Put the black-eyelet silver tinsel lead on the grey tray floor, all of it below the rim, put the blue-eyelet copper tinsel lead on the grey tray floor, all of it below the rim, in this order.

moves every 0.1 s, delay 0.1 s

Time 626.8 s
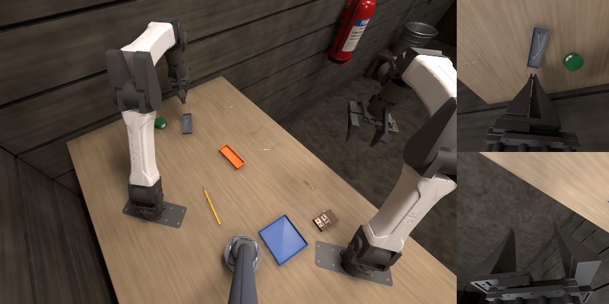C555 R605629354500600501403500523075 L455631404500600508401501483004 E514555

hold
hold
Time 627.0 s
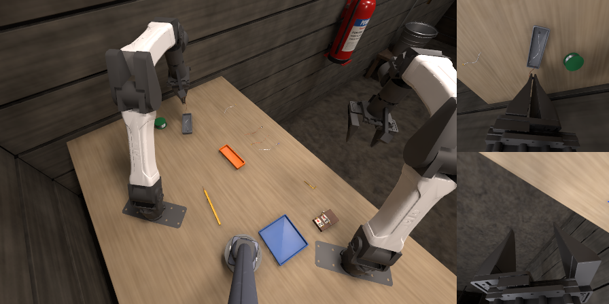C555 R605629354500600501403500523075 L455631404500600508401501483004 E514555

hold
hold
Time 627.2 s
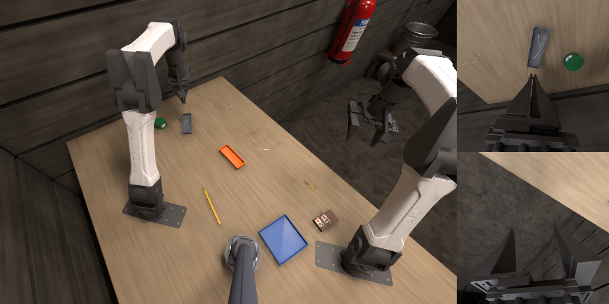C555 R605629354500600501403500523075 L455631404500600508401501483004 E514555

hold
hold
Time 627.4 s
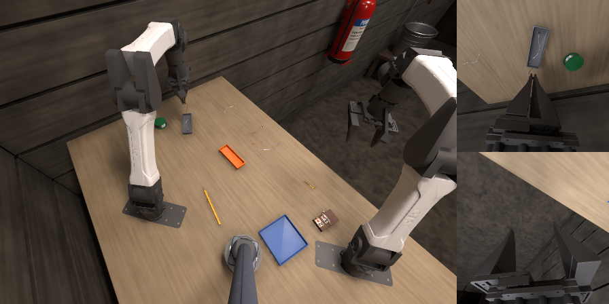C555 R605629354500600501403500523075 L455631404500600508401501483004 E514555

hold
hold
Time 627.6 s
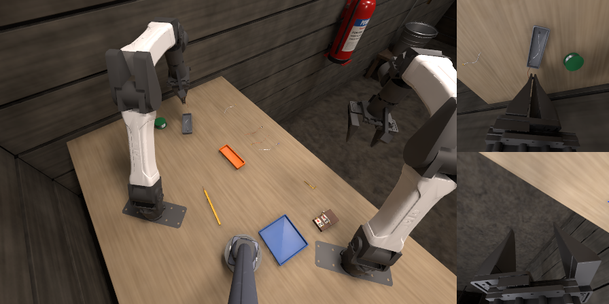C555 R605629354500600501403500523075 L455631404500600508401501483004 E514555

hold
hold
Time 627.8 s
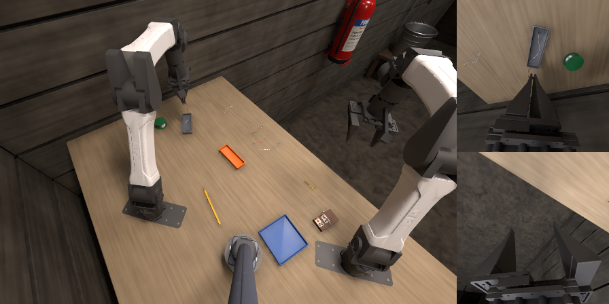C555 R605629354500600501403500523075 L455631404500600508401501483004 E514555

hold
hold
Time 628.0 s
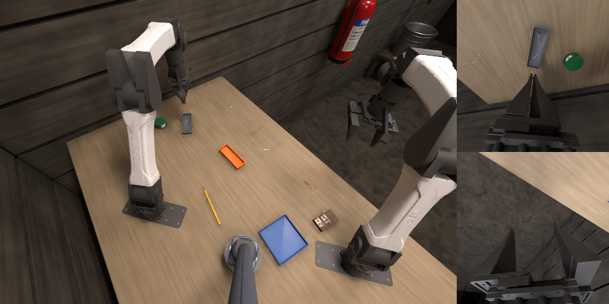C555 R605629354500600501403500523075 L455631404500600508401501483004 E514555

hold
hold
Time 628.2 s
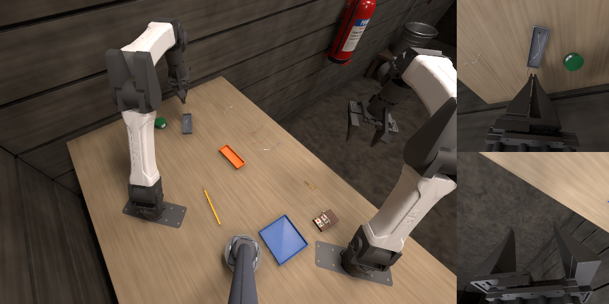C555 R605629354500600501403500523075 L455631404500600508401501483004 E514555

hold
hold
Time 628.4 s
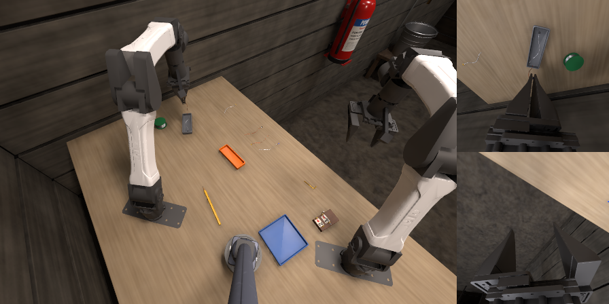C555 R605629354500600501403500523075 L455631404500600508401501483004 E514555

hold
L496505499
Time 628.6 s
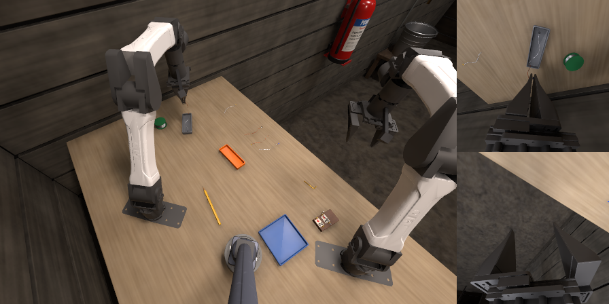C555 R605629354500600501403500523075 L455631404500600508401501483004 E514555

L492510499499499500500
L492514499497500501500
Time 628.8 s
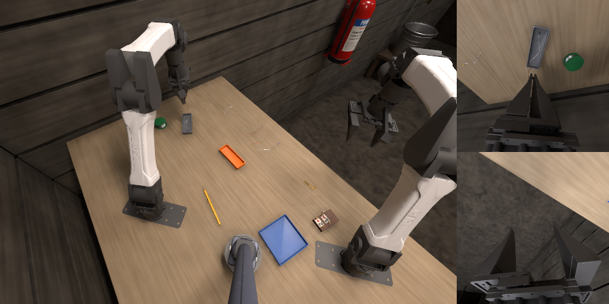C555 R605629354500600501403500523075 L454632404500600508402501483004 E514555

L493516498495500501500
L496520490494500501500
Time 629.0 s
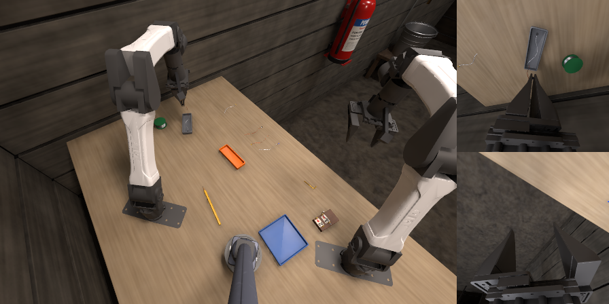C555 R605629354500600501403500523075 L453634403499600506402500482004 E514555

L499520482
L501520477
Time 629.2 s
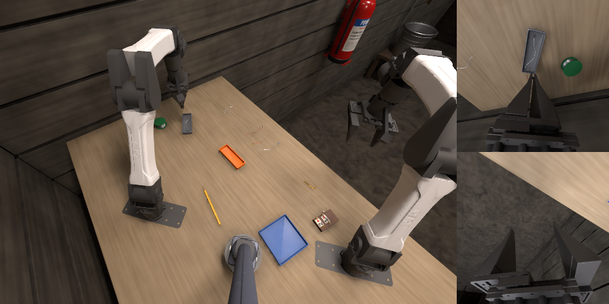C555 R605629354500600501403500523075 L452638402499600502402499482004 E514555

L502520476
L503522477
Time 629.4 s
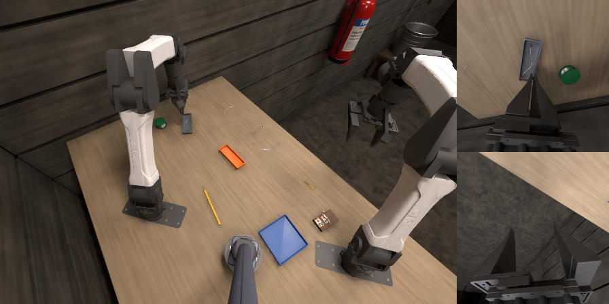C555 R605629354500600501403500523075 L452642398499600501402499483004 E514555

L503523479
L502521485
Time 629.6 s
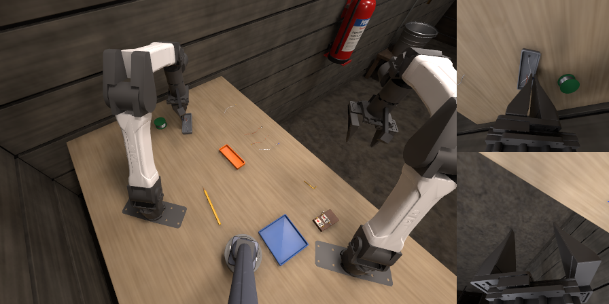C555 R605629354500600501403500523075 L453646393499600501402499483004 E514555

L502519492
L502517497
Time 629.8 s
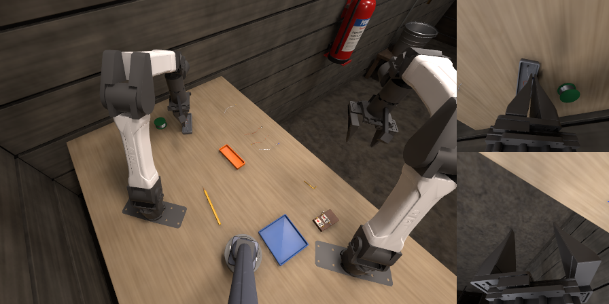C555 R605629354500600501403500523075 L453650390499600501402499483004 E514555

L501515499500500500510
L500510499500500500507
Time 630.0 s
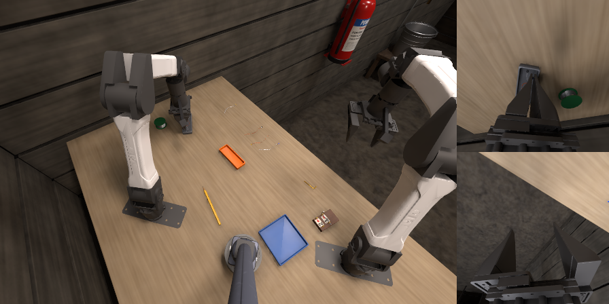C555 R605629354500600501403500523075 L454653389499600501402499483004 E514555

hold
hold
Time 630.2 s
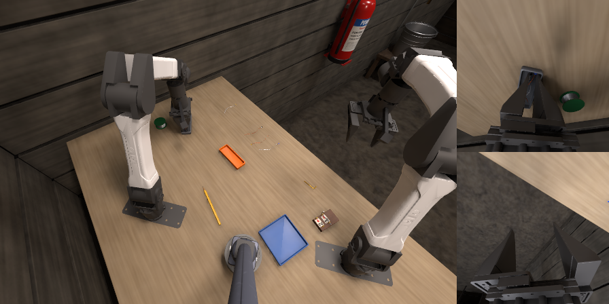C555 R605629354500600501403500523075 L454655389499600501402499483011 E514555

hold
hold
L500492500
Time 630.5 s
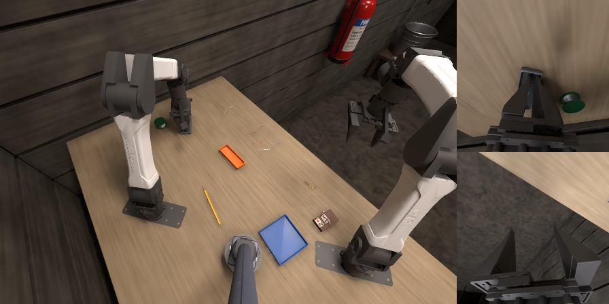C555 R605629354500600501403500523075 L454656389499600501402499483011 E514555

L500482500
L501470497500499500500
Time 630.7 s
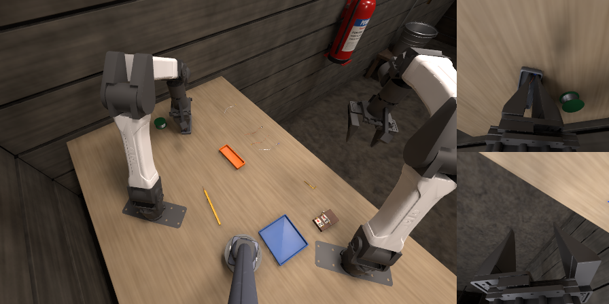C555 R605629354500600501403500523075 L454654389499600501402499483011 E514555

L502460492500498500540
L501452488500498500540
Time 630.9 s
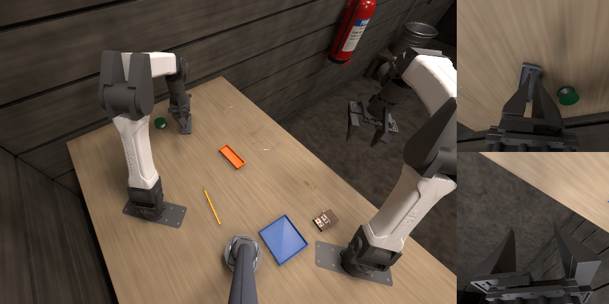C555 R605629354500600501403500523075 L454648388499600501402499482011 E514555

L500450486501497500540
L498458487500498500540
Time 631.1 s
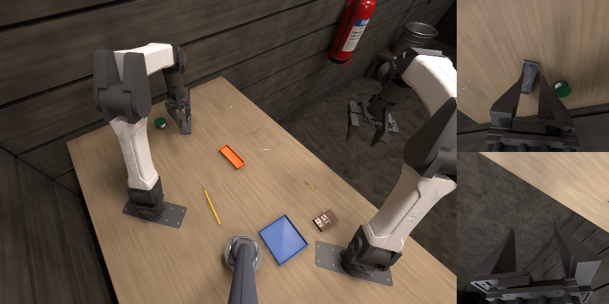C555 R605629354500600501403500523075 L454639386499600501402499481043 E514555

L498471490500498500524
L499484494
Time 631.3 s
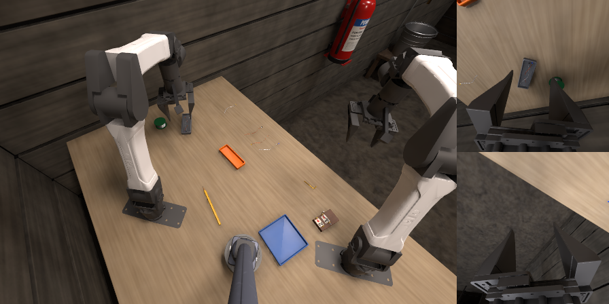C555 R605629354500600501403500523075 L454632384499600501402499480075 E514555

hold
hold
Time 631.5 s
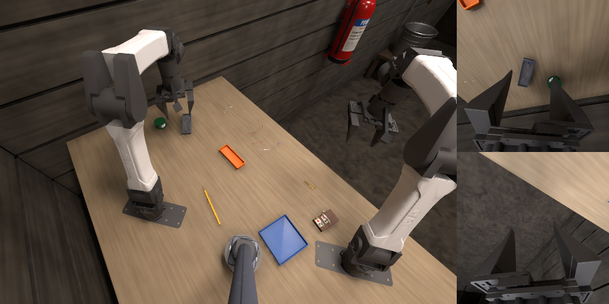C555 R605629354500600501403500523075 L453630383499600501402499479075 E514555

hold
hold
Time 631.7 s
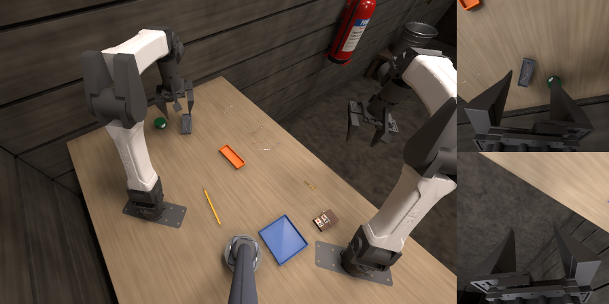C555 R605629354500600501403500523075 L453629382499600501402499479075 E514555

hold
hold
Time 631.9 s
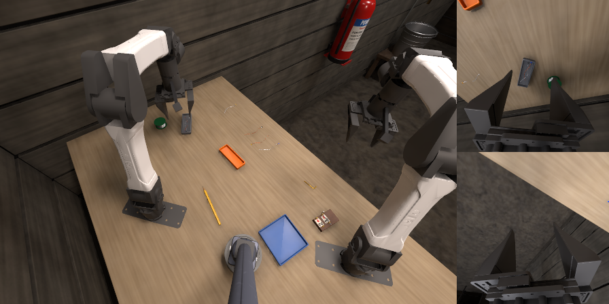C555 R605629354500600501403500523075 L453629382499600501402499479075 E514555

hold
hold
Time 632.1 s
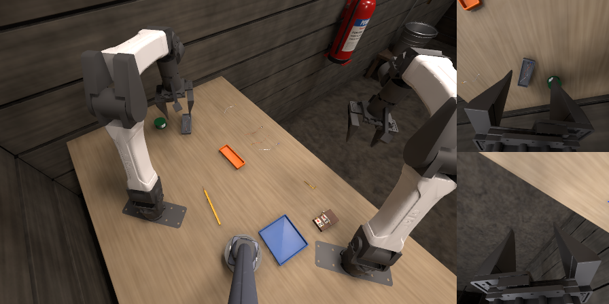C555 R605629354500600501403500523075 L453629382499600501402499479075 E514555

hold
hold
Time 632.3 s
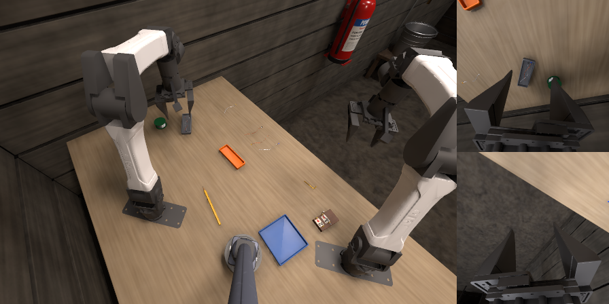C555 R605629354500600501403500523075 L453629382499600501402499479075 E514555

done
